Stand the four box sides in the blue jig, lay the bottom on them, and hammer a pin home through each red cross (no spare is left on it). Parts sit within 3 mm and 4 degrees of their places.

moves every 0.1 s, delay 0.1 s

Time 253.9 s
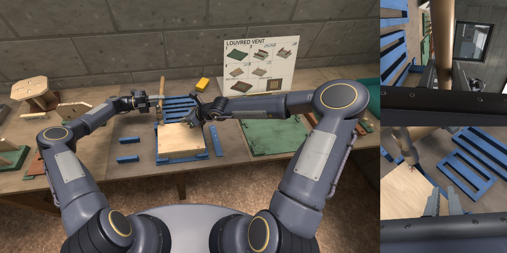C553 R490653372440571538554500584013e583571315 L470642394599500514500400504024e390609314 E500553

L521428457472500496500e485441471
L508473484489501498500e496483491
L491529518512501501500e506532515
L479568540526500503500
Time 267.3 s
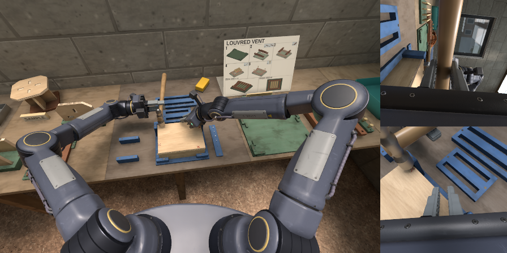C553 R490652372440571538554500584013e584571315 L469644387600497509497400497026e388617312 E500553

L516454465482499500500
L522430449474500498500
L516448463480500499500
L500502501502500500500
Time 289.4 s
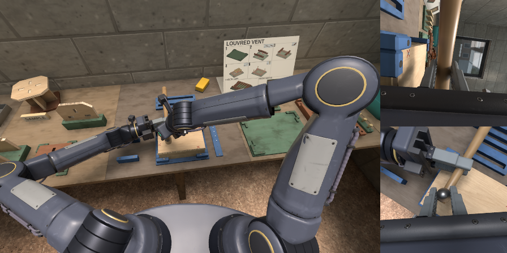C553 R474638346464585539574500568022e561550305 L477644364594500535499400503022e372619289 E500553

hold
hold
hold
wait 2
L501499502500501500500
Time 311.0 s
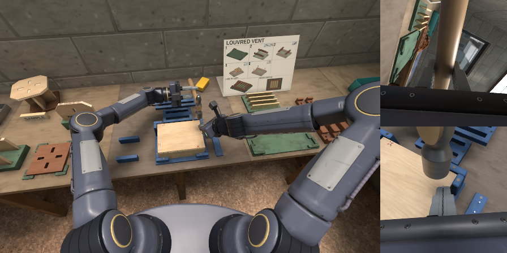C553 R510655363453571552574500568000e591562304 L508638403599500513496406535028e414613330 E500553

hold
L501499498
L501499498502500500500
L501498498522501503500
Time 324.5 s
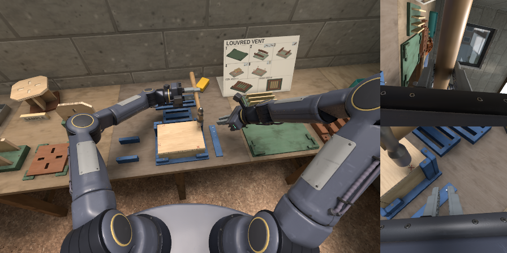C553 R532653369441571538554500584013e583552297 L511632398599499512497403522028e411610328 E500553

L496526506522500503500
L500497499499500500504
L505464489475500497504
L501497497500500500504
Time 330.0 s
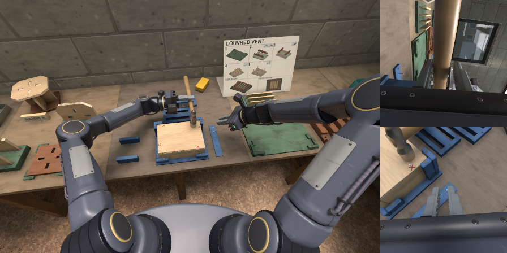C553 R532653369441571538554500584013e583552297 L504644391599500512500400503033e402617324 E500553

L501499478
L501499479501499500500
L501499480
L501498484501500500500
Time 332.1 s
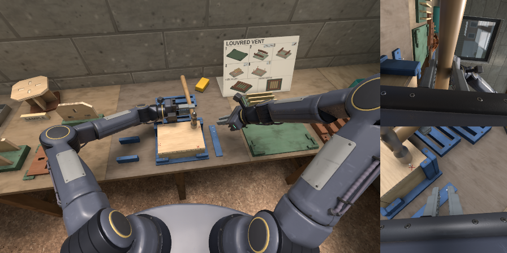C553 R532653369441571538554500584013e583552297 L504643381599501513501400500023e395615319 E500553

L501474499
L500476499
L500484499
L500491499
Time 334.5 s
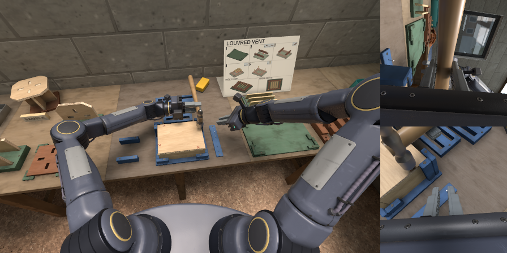C553 R532653369441571538554500584013e583552297 L514633375600499507498401515023e399604321 E500553

L491525515511500501500
L470579553532500502500
L480554534521500502500
L506482486492499500500
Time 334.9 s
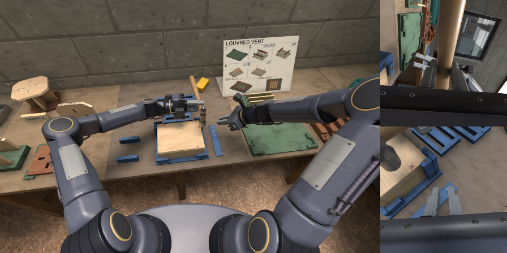C553 R532653369441571538554500584013e583552297 L511643383600499507499400500024e402617324 E500553

L527428450472500500500
L523439458477500499500
L496512506505500501500
L473570547529500502500
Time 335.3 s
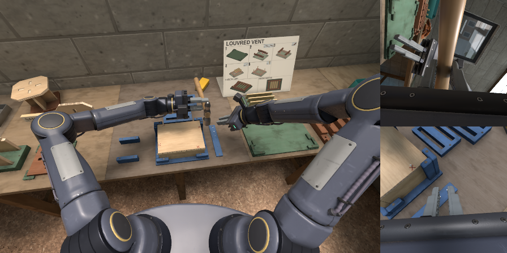C553 R532653370441571538554500584013e583552298 L517625371600501507499403525022e399604322 E500553

L474567542527500502500e511556510
Re501499502 L501495495497500500500e498501499
L523438457475499500500e489449490
L526431453474500499500e491446489
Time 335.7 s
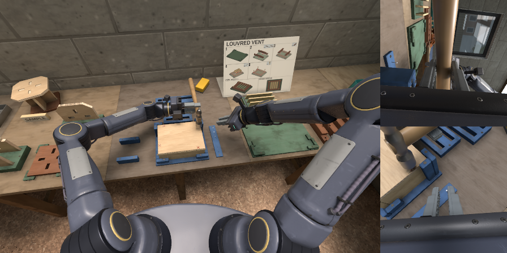C553 R532654369441571538554500584013e584553297 L513637378600500507499401511023e400609321 E500553

L502496495500500501500e499497499
L477559540525500502500
L471577549530500502500
L496512506503500500500
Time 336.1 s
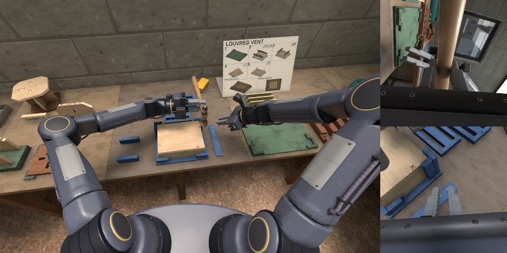C553 R532654369441571538554500584013e583553298 L511641381600501507501400503022e402618324 E500553

L520446463478499499500
L528423448471499499500
L506482486493500501500
L481550533521500502500
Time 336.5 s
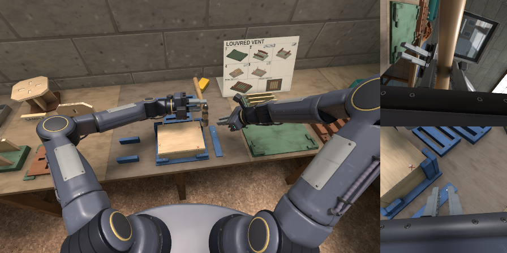C553 R532653369441571538554500584013e583553298 L518624369600500507499404527022e399604321 E500553

L469582553532500502500
L490528516510500500500
L517454469481499499500
L530419445470500499500
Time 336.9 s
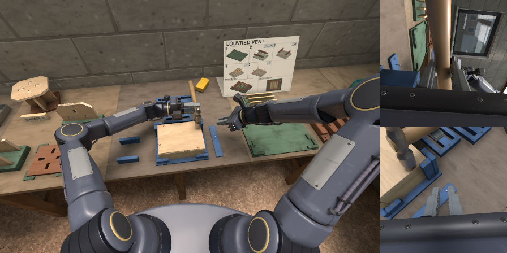C553 R532654369441571538554500584013e584553297 L512641380600500507499400506023e400612322 E500553

L512466475487500500500
L486538524516501501500
L469582555533501501500
L485540524515500501500
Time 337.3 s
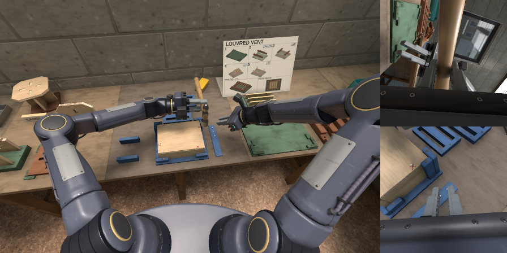C553 R532654370441571538554500584013e583553298 L513637379600501507500400508022e401617324 E500553

L512467477486499499500
L530421446469500499500
L518452467482500500500
L491524514511500502500
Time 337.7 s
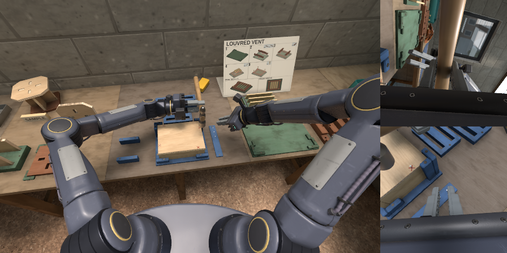C553 R532653369441571538554500584013e583553298 L518625370600500507498404527022e399603321 E500553

L469579553532500502500
L479553533521500501500
L507482486492499499500
L527428450472500500500
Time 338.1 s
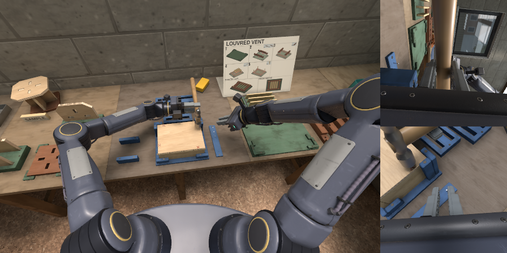C553 R532654369441571538554500584013e584553297 L511643382600499507499400503023e401615322 E500553

L528423448470500499500
L515458470483500500500
L503489493495500500500
hold
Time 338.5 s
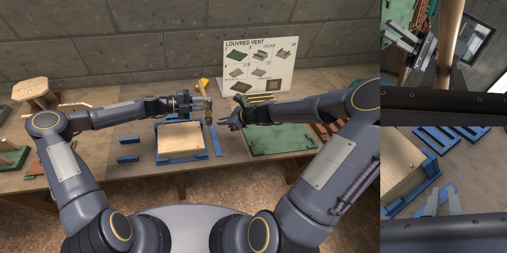C553 R532653370441571538554500584013e583553298 L519620367600501507499406534022e398599320 E500553

hold
hold
L502500499500497499500
L501508503503494499500
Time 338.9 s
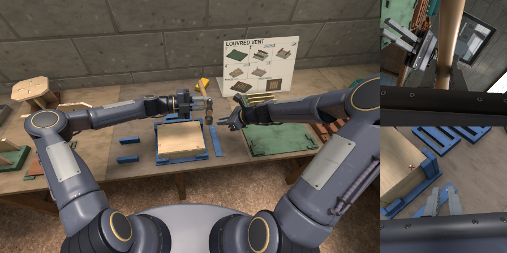C553 R532653369441571538554500584013e583553298 L519620367600501507498406534022e398600320 E500553

L487538523517495500500
L470571546531498503500
L466579551532500504500
L492520511506499501500
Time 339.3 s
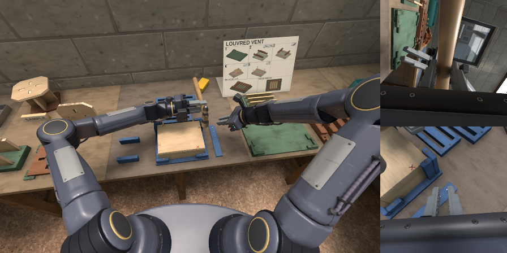C553 R532654369441571538554500584013e583553298 L512641380599499513499400504022e400620322 E500553

L523450465478499498500
L534423446470500497500
L509480485493500500500
L479549532521500503500
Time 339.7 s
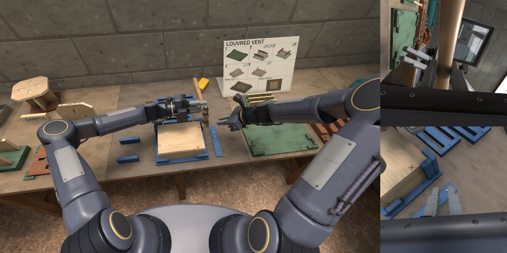C553 R532653369441571538554500584013e583553298 L519625370599499513496403525022e397608321 E500553

L465578552531500504500
L491519511506500501500
L523449464478499499500
L535423446470500497500
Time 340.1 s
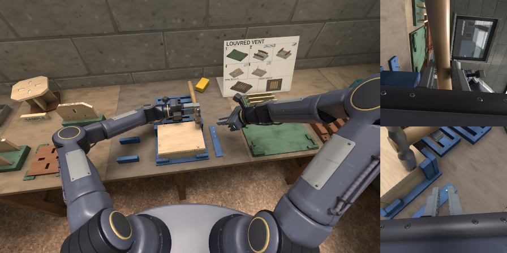C553 R532654369441571538554500584013e584553297 L512641379599499513498400507023e398614320 E500553

L509480484493500500500
L478549532521500503500
L465578552531500504500
L491519511507500501500
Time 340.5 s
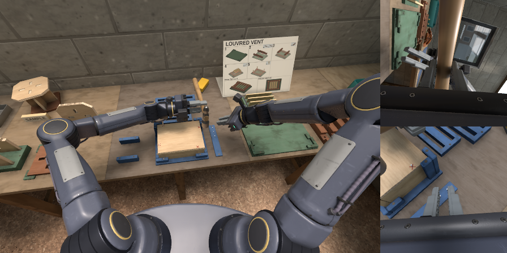C553 R532654370441571538554500584013e583553298 L512641380599500513499400504022e400620322 E500553

L523449465479499498500
L534424447470500497500
L509481485493500500500
L477550533521500503500
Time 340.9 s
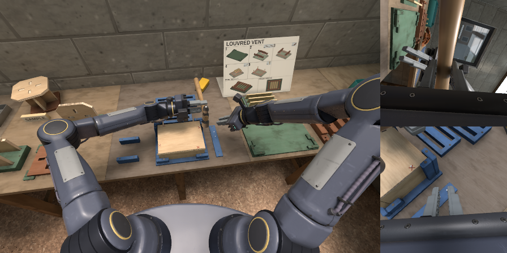C553 R532653369441571538554500584013e583553298 L519625370599500513496403526022e397608321 E500553

L465578551531500503500
L491519511506500500500
L523450465478499498500
L534423447470500497500
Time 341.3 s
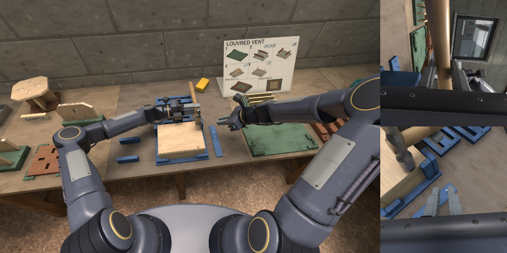C553 R532654369441571538554500584013e584553297 L512641379599498513498400506023e398615320 E500553

L509480484493500500500
L478549532521500503500
L465578552531500504500
L491520512507499501500
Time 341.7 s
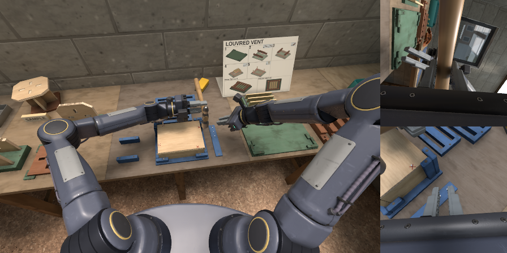C553 R532654370441571538554500584013e583553298 L512641380599499513499400504022e400621322 E500553

L523450464478499499500
L534424446470500498500
L509481485493500500500
L478550533522500503500
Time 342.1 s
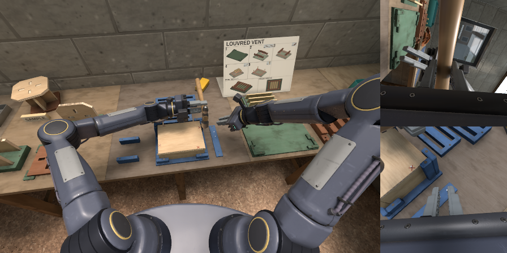C553 R532653369441571538554500584013e583553298 L519626370599499513496403526022e397608321 E500553

L465578552531500504500
L492518511506500501500
L522451465479500498500
L534423446470500497500
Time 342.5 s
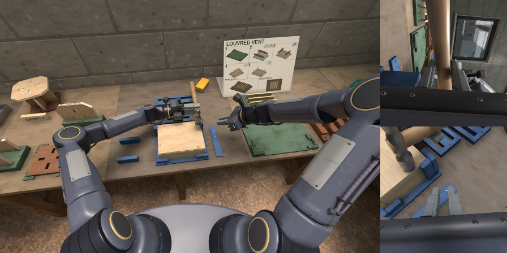C553 R532654369441571538554500584013e584553297 L513641379599499513498400506023e399615321 E500553

L509480485493499500500
L478550533521499503500
L465578552531500504500
L492518510507501501500
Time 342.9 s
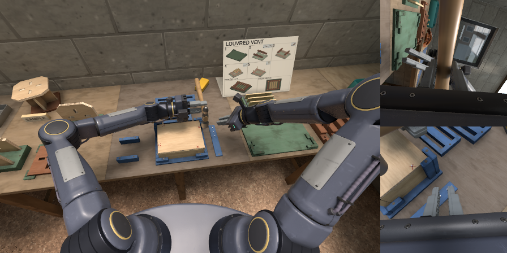C553 R532654370441571538554500584013e583553298 L512641380599500514499400505022e400621322 E500553

L522450465479500498500
L534424447470500497500
L508481485493500500500
L478551533522500503500
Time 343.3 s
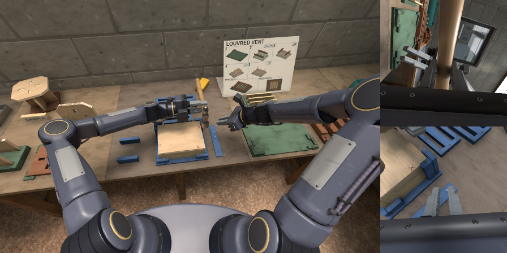C553 R532653369441571538554500584013e583553298 L519626370599500513496404526022e398608321 E500553

L465578553531500503500
L492518511506499500500e502518501
Re499500499 L522450465479499499500e491466495
L536417442468500497500e492441493
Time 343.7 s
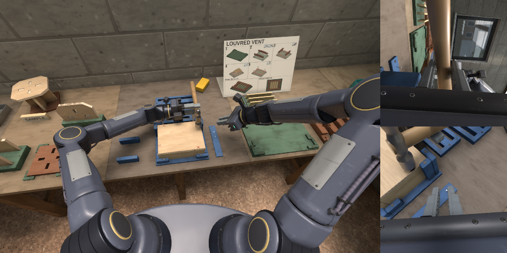C553 R532653369441571538554500584013e583552297 L513641379599499513498400507023e398615320 E500553

L524443460477500498500e499457496
L509480485490500499500
L499498500
hold
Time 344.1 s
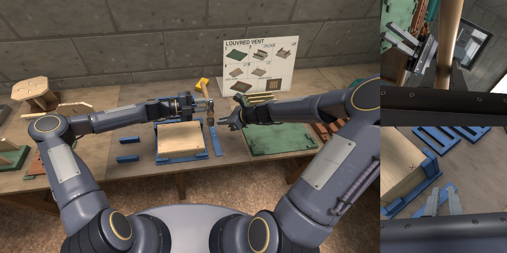C553 R532653369441571538554500584013e583552298 L521622367599500513496406533022e397604320 E500553

hold
L500498499501499500500
L497505504504497501500
L484536525517498503500
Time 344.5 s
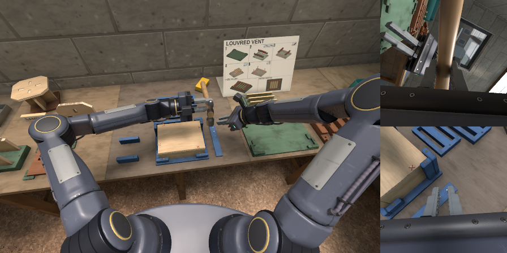C553 R532653369441571538554500584013e583552298 L521622367599500514495405532022e397606320 E500553

L469570549531499504500
L466578553532500505500
L493518510506499501500
L522450464479499498500
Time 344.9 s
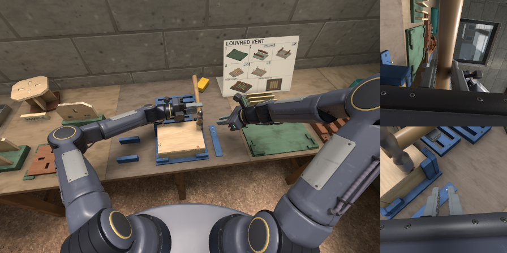C553 R532653369441571538554500584013e583552297 L510646384599498515499400497026e399622321 E500553

L534424444470500496500
L509480483493500500500
L479550534522500504500
L466577554531500505500
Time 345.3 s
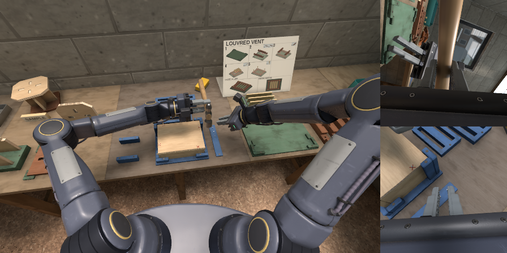C553 R532653370441571538554500584013e583552299 L517632374599500516498401516022e397617322 E500553

L492518511507500501500
L522450463479499498500
L533424445471500497500
L508479484493500500500
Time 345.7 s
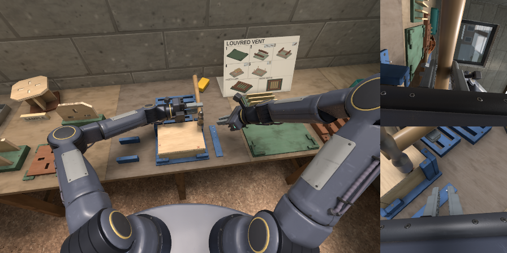C553 R532653369441571538554500584013e583552297 L517632374599499516497401517022e397610320 E500553

L479549533521500503500
L466578553531500505500
L492518511507500501500
L522451464479500498500
